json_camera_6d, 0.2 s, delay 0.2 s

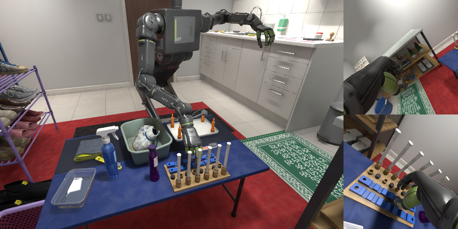R 106 191 814, 2 91 41, 31 38 -87, 29, tips 15 25 124, 24 69 126, 6 68 125, -10 40 66, -21 39 60. L 585 -443 1112, 12 99 10, -24 -7 97, 30, tips 15 -24 124, 21 -69 126, 4 -70 125, -13 -71 121, -27 -72 110. Base. Camera 631, 0 -88 -47
{"right": {"position": [0.106, 0.191, 0.814], "rotation": [0.951, -0.146, 0.274, 0.310, 0.381, -0.871], "gripper": 0.029, "thumb": [0.015, 0.025, 0.124], "index": [0.024, 0.069, 0.126], "middle": [0.006, 0.068, 0.125], "ring": [-0.010, 0.040, 0.066], "little": [-0.021, 0.039, 0.060]}, "left": {"position": [0.585, -0.443, 1.112], "rotation": [-0.963, 0.139, -0.231, -0.243, -0.072, 0.967], "gripper": 0.030, "thumb": [0.015, -0.024, 0.124], "index": [0.021, -0.069, 0.126], "middle": [0.004, -0.070, 0.125], "ring": [-0.013, -0.071, 0.121], "little": [-0.027, -0.072, 0.110]}, "base": [0.000, 0.000, 0.000]}

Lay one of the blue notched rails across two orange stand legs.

{"right": {"position": [0.106, 0.218, 0.827], "rotation": [0.950, -0.144, 0.276, 0.311, 0.381, -0.871], "gripper": 0.026, "thumb": [0.015, 0.026, 0.124], "index": [0.024, 0.067, 0.126], "middle": [0.006, 0.066, 0.125], "ring": [-0.010, 0.040, 0.067], "little": [-0.021, 0.039, 0.060]}, "left": {"position": [0.585, -0.442, 1.112], "rotation": [-0.963, 0.138, -0.231, -0.243, -0.072, 0.967], "gripper": 0.031, "thumb": [0.015, -0.024, 0.124], "index": [0.021, -0.070, 0.126], "middle": [0.004, -0.070, 0.126], "ring": [-0.013, -0.071, 0.121], "little": [-0.027, -0.072, 0.110]}, "base": [0.000, 0.000, 0.000]}
